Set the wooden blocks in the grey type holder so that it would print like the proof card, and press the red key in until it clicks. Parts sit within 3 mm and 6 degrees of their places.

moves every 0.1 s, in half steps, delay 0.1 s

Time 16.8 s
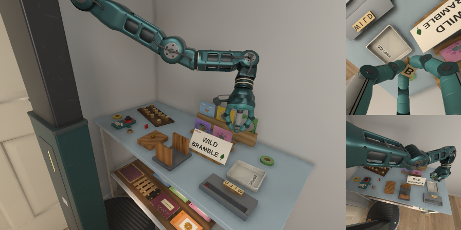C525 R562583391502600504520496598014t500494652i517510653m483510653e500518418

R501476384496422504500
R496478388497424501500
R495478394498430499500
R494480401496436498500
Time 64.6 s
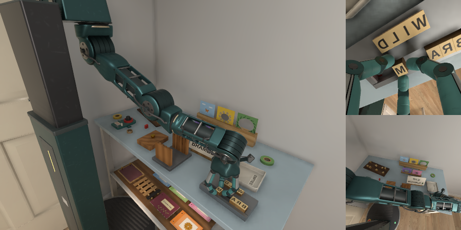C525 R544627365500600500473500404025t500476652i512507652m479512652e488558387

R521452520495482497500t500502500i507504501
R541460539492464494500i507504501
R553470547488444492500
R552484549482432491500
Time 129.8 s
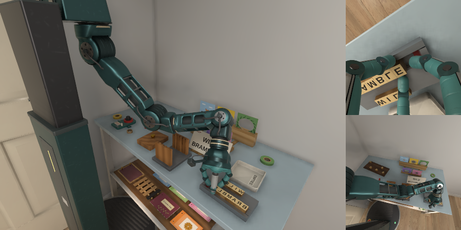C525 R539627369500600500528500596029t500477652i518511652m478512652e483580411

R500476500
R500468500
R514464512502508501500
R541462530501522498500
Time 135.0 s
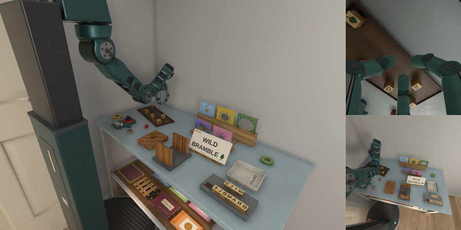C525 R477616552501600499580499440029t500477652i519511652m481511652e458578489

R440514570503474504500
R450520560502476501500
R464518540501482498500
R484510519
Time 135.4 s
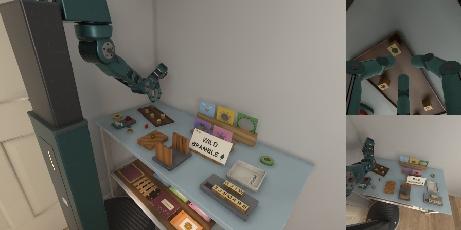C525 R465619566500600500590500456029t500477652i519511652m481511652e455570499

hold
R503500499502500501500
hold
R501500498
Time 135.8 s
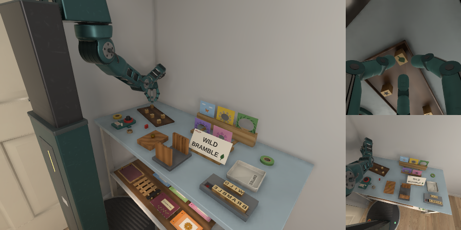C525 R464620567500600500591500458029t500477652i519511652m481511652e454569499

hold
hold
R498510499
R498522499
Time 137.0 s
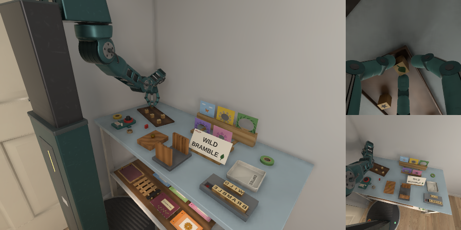C525 R463628567500600500591500458029t500477652i519511652m481511652e454571498

Rt500503500i498499500m501499500
Rt500505500i496497500m503498500
hold
Rt500499500i495497500m499500500
Rt500499500i495497500
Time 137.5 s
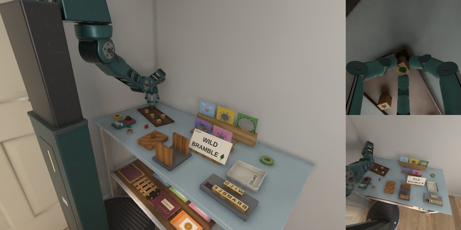C525 R463628567500600500591500458023t500479653i515508653m481511652e454571498

hold
Ri495497500
Ri495497500
Ri495497500
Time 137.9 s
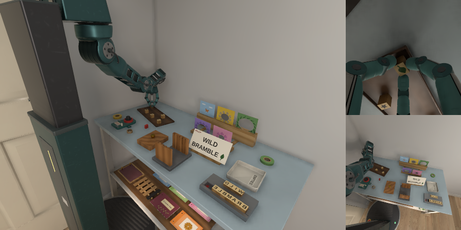C525 R463628567500600500591500458021t500479653i510506653m480511652e454571498

Ri495497499
Rt500502499i498499499
Rt500505498i496498497m504498498
R500494500t500503500i498499500m501499500
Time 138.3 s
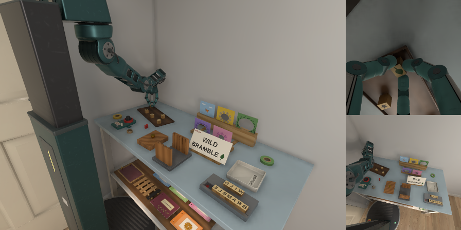C525 R463628567500600500591500458017t500480652i506504652m480511652e454571498

R500466500t500501500i500500501
R504438496500502500500t500502499i497498498m503498499
R530434468500514500500m504498498
R557448437501528498500t500504498i495497497m505497498
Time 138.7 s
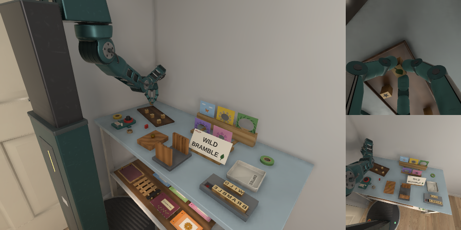C525 R466618565500600501589500454015t500481652i505503651m481511652e455572497

R575462415503536499500t500504499i497498499
R579468406504538497500
R579474401504540497500
R579478401504540497500
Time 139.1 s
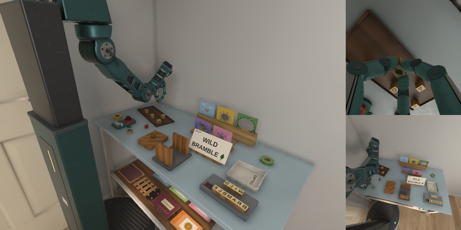C525 R482611546502600504573501432014t500481652i505503652m481511652e460583483

R583480403504540497500
R585480404504538496500
R586480405506538496500
R588480406505536498500
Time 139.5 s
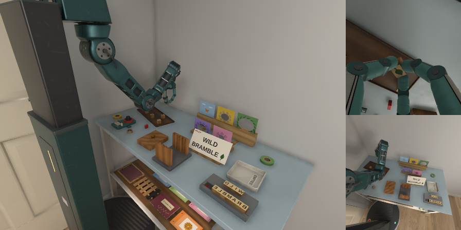C525 R502606523506600508548504412014t500481652i505503652m481511652e466588470

R589482408504532500500
R591484409503528499500
R591484409504524497500
R593482410504522496500
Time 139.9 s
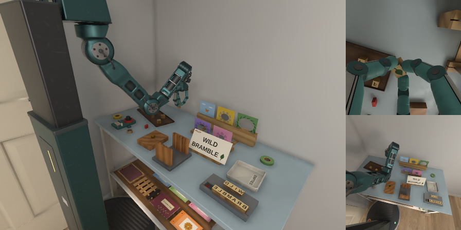C525 R519603506508599509532506405014t500481652i505503652m481511652e474587460

R594482411504518496500
R593482413504512493500
R596486412503504490500
R598490413501498489500
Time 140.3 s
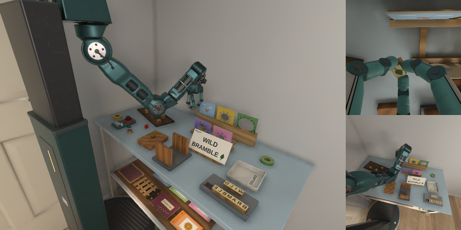C525 R541599485514598512524508403014t500481652i505503652m481511652e484583450

R598494413500494487500
R597498410497490483500
R595502409496484482500
R594504408494478481500
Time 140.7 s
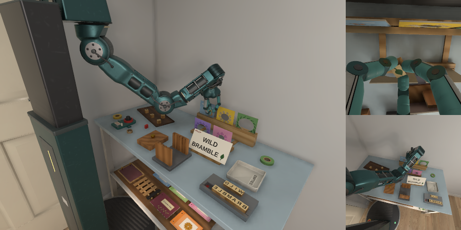C525 R562599466524596512533504406014t500481652i505503652m481511652e494574440

R590504407489472477500
R586502405486468475500
R577500405479462476500
R564498405473456477500
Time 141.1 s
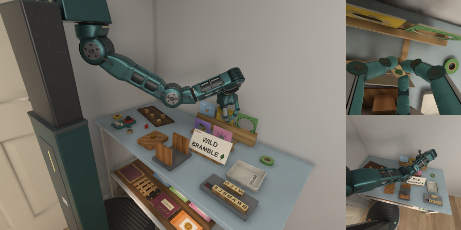C525 R578599449535593510552489415014t500481652i505503652m481511652e503560431

R547496403468448479500
R532498397463444484500
R516502394459438488500
R501506393459434493500
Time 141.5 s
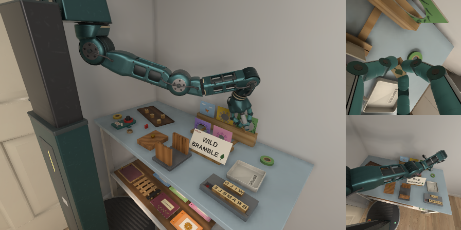C525 R586599427544590503577464447014t500481652i505503652m481511652e509545424

R487510393458430499500
R476514396459428506500
R459522403463426515500
R447530410469426522500
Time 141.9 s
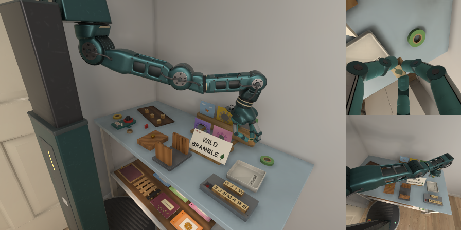C525 R581602404540592500592460504014t500481652i505503652m481511652e509541418

R437538416473426527500
R432536421477428528500
R424534428483432529500
R421530435487436529500
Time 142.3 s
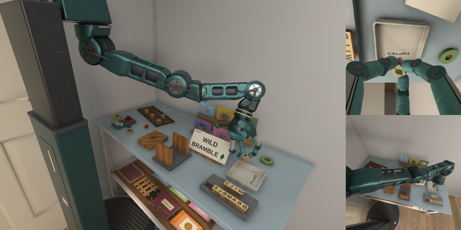C525 R566610387521598501582482555014t500481652i505503652m481511652e505551414

R416524444490440529500
R413520451492442525500
R413520458495444520500
R417522465497446514500
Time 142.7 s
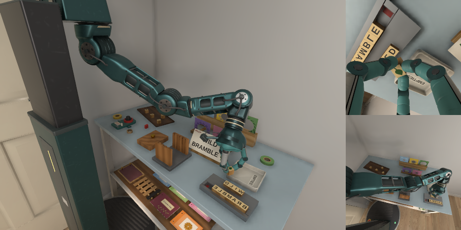C525 R548614376503600501553498585014t500481652i505503652m481511652e494569412

R429530475498452508500
R443538484498460504500
R467528494500476500500
hold
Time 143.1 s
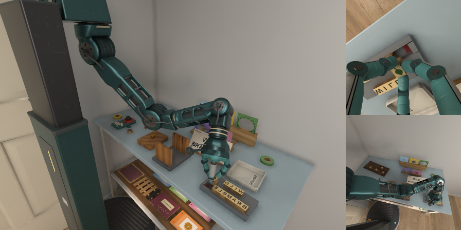C525 R536621373500600500528500596014t500481652i505503652m481511652e482582413

hold
hold
hold
hold
R496500503500498500500
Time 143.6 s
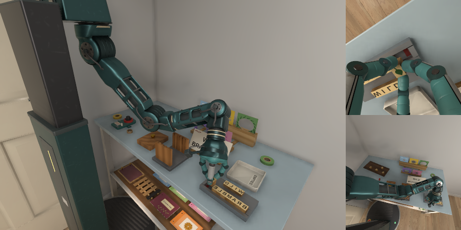C525 R536621373500600500527500596014t500481652i505503652m481511652e482582413

R493502505
R494510504500498500500
R497516501
R498518499
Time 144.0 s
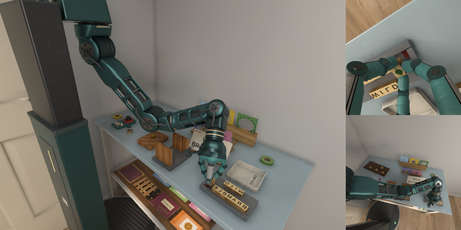C525 R535622373500600500526500597014t500481652i505503652m481511652e481583413

R500518500
R500516500
R501516498
R502512496
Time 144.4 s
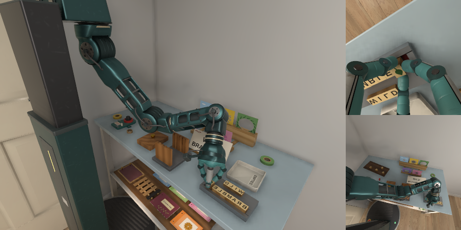C525 R535626373500600500526500597014t500481652i505503652m481511652e480584414

R504506497
R504502497
Ri497500499m504497499
Ri497500499m504497499
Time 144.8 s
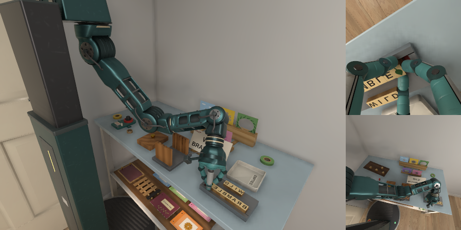C525 R535627373500600500526500597014t500481652i505503652m481511652e480584413

Ri497500498
Ri496499498m504497498
Ri497499498m504497498
Rt500503499i497500499m503498499
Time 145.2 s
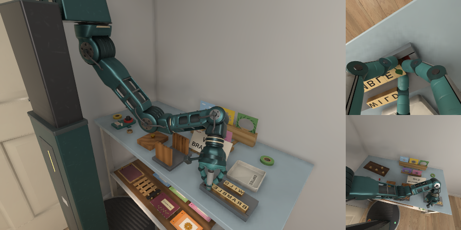C525 R535627372500600500526500597014t500481652i505503652m481511652e480584413

Rt500501500i499500500m501499500
Rt500499500i501500500m499500500
Rt500499500i501501500m499501500
Rt500498500i502501500m498501500
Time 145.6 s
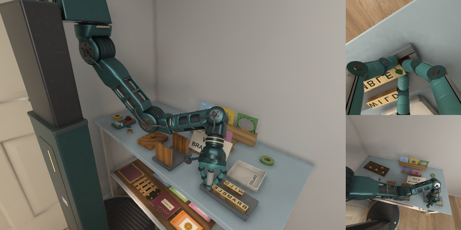C525 R535627373500600500526500597016t500480653i506503652m480511653e480584413

Rt500497500i503501500m498501500
Rt500494500i507504500m495503500
Rt500496500i512507500m496502500
R500500500t500499500i512507501m499501500
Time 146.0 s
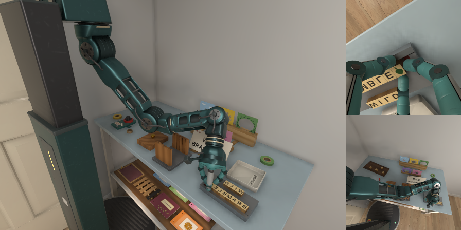C525 R535627372500600500526500597025t500476653i510506652m477513653e480584413

Rm502499500
R500498500m503498500
R500492500i502501500
R500484500
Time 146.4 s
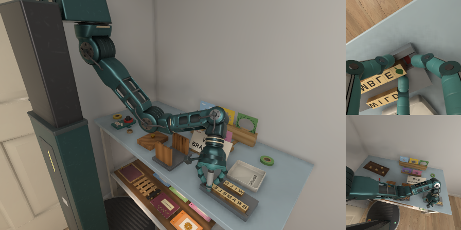C525 R536627372500600500526500597032t500476653i520512653m478512653e481584413

hold
hold
hold
R500496500
R500484500e500486500
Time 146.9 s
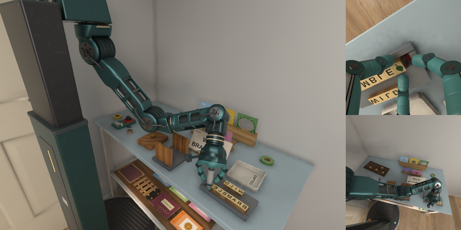C525 R536625372500600500526500597032t500476653i521512653m479512653e481583413

R500468500e499470502
R500454500e500458500
R500448500e502456501
R500452500e500458500
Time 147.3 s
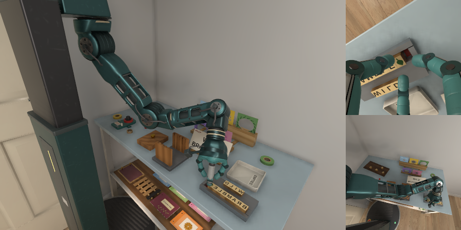C525 R536618372500600500526500597032t500476653i521512653m479512653e481576413

R500458500e499460502
R500462500e499460502
R500460500e499460502
R500460500e499460502
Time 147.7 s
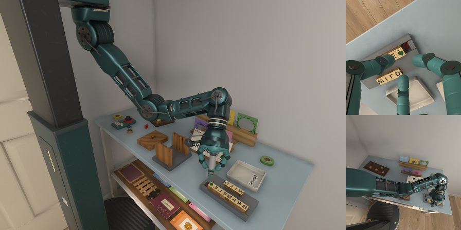C525 R536608372500600500526500597032t500476653i521512653m479512653e481567413

R500458500e499460502
R500460500e499460502
R500468500e497462501
R499484502e496472503
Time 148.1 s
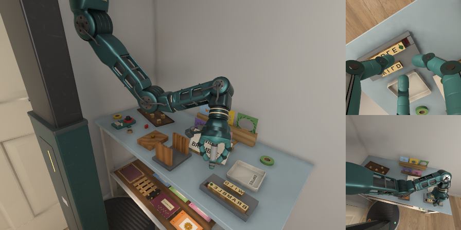C525 R536600372500600500526500597032t500476653i521512653m479512653e481559413

hold
R500500500
hold
hold
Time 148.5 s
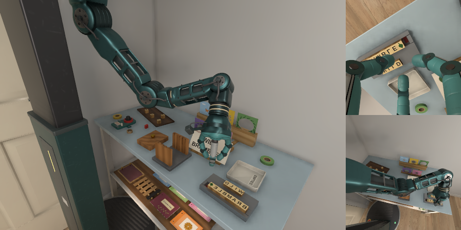C525 R536599372500600500526500597032t500476653i521512653m479512653e481557413

R520504517499518502500
R541508534500536504500
R555508550499550502500
R557508560499558497500
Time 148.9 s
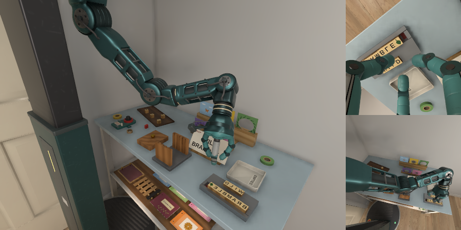C525 R541600377498600500542500591032t500476653i521512653m479512653e489549414

R559506570500562491500
R558502576500566487500
R556498580503568481500
R556496584505570478500
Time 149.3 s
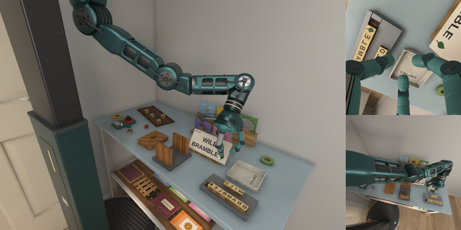C525 R553601392505600499578496563032t500476653i521512653m479512653e501535419

R555494586508574475500
R554490588511576474500
R545488592514580478500
R536488597519584485500
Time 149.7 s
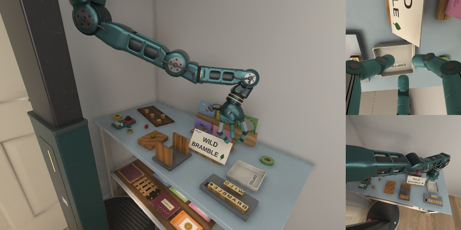C525 R565600411522598498597479514032t500476653i521512653m479512653e505528424

R516492593520586497500
R498496589521586506500
R482500585520582514500
R473498580519580521500
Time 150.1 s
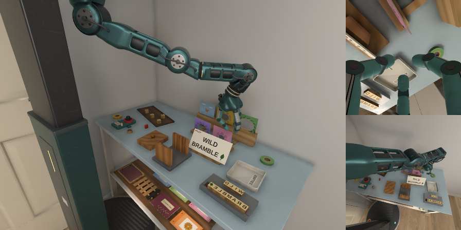C525 R567598430520598497586480453032t500476653i521512653m479512653e505529429

R468498576515574523500
R463500573512570522500
R453502570508564515500
R440502566505558512500
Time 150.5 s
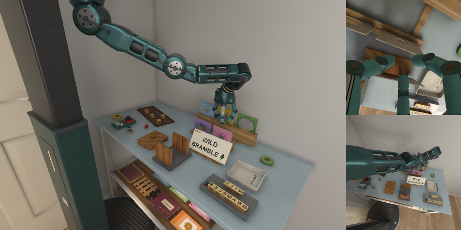C525 R560598447504600499552497414032t500476653i521512653m479512653e499541434

R422502561503550508500
R408502557502542505500
R393506551501534503500
R385512549500528500500
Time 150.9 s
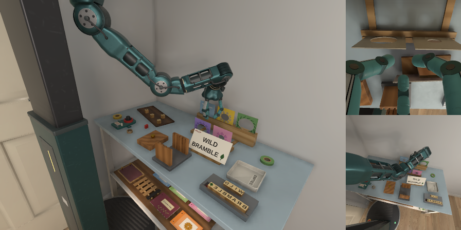C525 R543598459499600501520501402032t500476653i521512653m479512653e481560438

R379518549498524499500
R377524548498520499500
R376528545498516499500
R377532543500514500500
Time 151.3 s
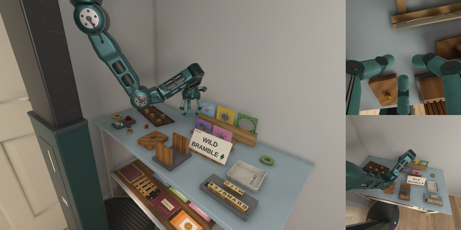C525 R514603471500600499503499400032t500476653i521512653m479512653e456574441

R376534540500512500500
R377536539500508500500
R382538539499506502500
R385538536501504503500
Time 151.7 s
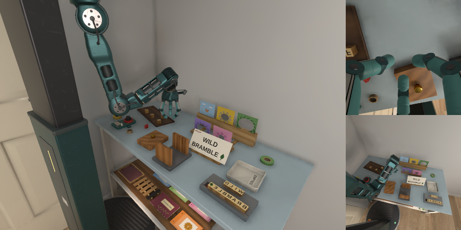C525 R492610478501600499496499400032t500476653i521512653m479512653e433579437

R394538532502504501500
R403538527502504501500
R418538524502504501500
R436534519502504501500
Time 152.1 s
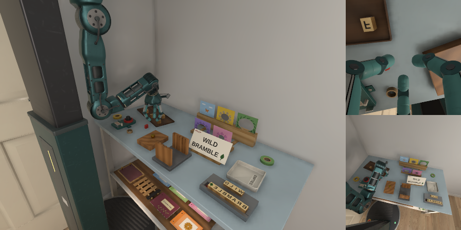C525 R470618485500600499493499400032t500476653i521512653m479512653e418578427

R465522511
R489508504
hold
R500500500500500500500
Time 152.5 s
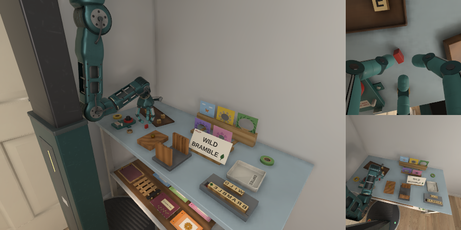C525 R463622486500600500492499400032t500476653i521512653m479512653e416578424

hold
hold
R502510501501510498500
R503520504501516498500
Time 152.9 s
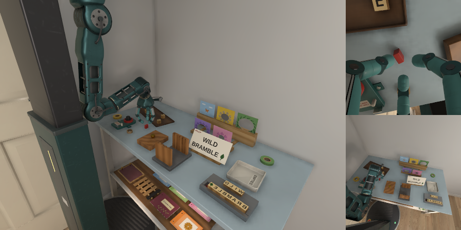C525 R463622487500600500491500400032t500476653i521512653m479512653e416578423

R503526504500512500500
R502528501
R500526500
R500520500
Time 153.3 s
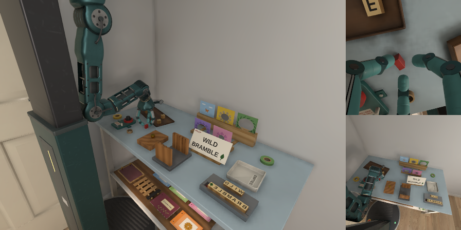C525 R464627487500600499484500401032t500476653i521512653m479512653e416577422

R500510500
hold
hold
R500500500t500506500i495497500m505497500
hold
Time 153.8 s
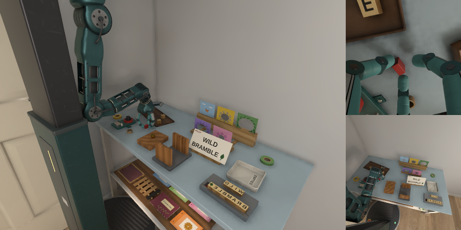C525 R464629487500600500484500401030t500477653i520512653m480512653e416577422

Rt500506500i495497500m505497500
Rt500501499i495497499m501500499
Ri495497500
Ri495497500
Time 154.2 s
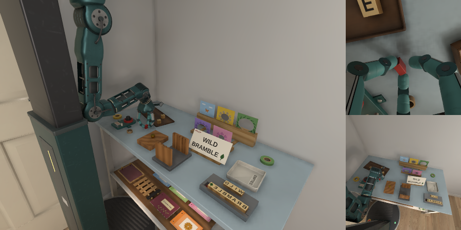C525 R464629487500600500484500401022t500480653i515508653m481511653e416577422

Ri496498500
Ri495497500
Ri495497500
Ri495497500
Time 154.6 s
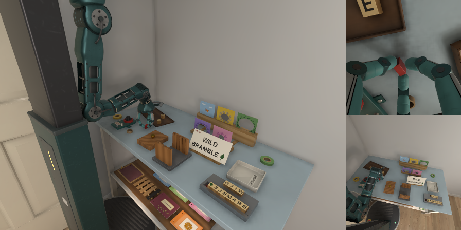C525 R464629487500600500484500401019t500480652i509505653m481511653e416577422

hold
Rt500504499i496498497m505497498
Rt500505498i496498496m506496497
Rt500505498m507496497
